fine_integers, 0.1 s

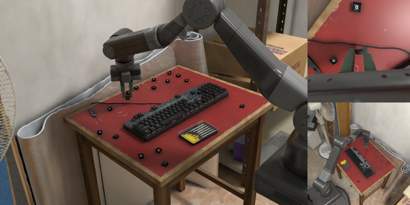R 730 133 47, 6 -4 -100, -64 -77 -1, 17. Base. Camera -246 918 710, 63 -60 -49, -71 -71 -5
72971,13264,4700,29390,-10650,1124,1713,0,0,0

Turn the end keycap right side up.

71250,13392,4667,29824,-12041,-3261,1500,-8,18,0
